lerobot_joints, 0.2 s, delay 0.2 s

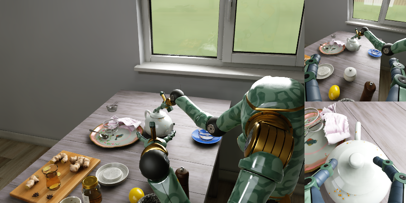R joints 41 14 28 72 -2 -60 85, 539 -433 139, 67 -34 -65, -46 -89 -1, 45, tips 0 -28 97, 0 28 97. L joints 20 39 20 127 -68 76 -117, 333 158 375, 32 -94 -13, -95 -32 2, 83, tips 0 50 96, 0 -49 97. Torso joints 376. Camera 88 799 786, 33 -85 -41, -94 -35 -5
{"right_j1.pos": 40.6, "right_j2.pos": 13.6, "right_j3.pos": 28.3, "right_j4.pos": 71.5, "right_j5.pos": -1.7, "right_j6.pos": -60.3, "right_j7.pos": 84.7, "right_grip.pos": 54, "right_thumb_x.pos": 0.0, "right_thumb_y.pos": -28.2, "right_thumb_z.pos": 96.5, "right_index_x.pos": 0.0, "right_index_y.pos": 27.6, "right_index_z.pos": 96.7, "left_j1.pos": 20.3, "left_j2.pos": 39.3, "left_j3.pos": 19.6, "left_j4.pos": 127.3, "left_j5.pos": -68.0, "left_j6.pos": 76.3, "left_j7.pos": -117.4, "left_grip.pos": 100, "left_thumb_x.pos": 0.0, "left_thumb_y.pos": 49.7, "left_thumb_z.pos": 96.4, "left_index_x.pos": 0.0, "left_index_y.pos": -49.4, "left_index_z.pos": 96.7, "t1.pos": 376.3}

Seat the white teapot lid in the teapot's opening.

{"right_j1.pos": 39.7, "right_j2.pos": 13.8, "right_j3.pos": 27.1, "right_j4.pos": 81.3, "right_j5.pos": -1.3, "right_j6.pos": -69.5, "right_j7.pos": 85.7, "right_grip.pos": 54, "right_thumb_x.pos": 0.0, "right_thumb_y.pos": -29.1, "right_thumb_z.pos": 96.5, "right_index_x.pos": 0.0, "right_index_y.pos": 27.8, "right_index_z.pos": 96.6, "left_j1.pos": 20.2, "left_j2.pos": 39.2, "left_j3.pos": 19.6, "left_j4.pos": 127.3, "left_j5.pos": -68.0, "left_j6.pos": 76.3, "left_j7.pos": -117.4, "left_grip.pos": 100, "left_thumb_x.pos": 0.0, "left_thumb_y.pos": 49.7, "left_thumb_z.pos": 96.4, "left_index_x.pos": 0.0, "left_index_y.pos": -49.4, "left_index_z.pos": 96.7, "t1.pos": 376.5}
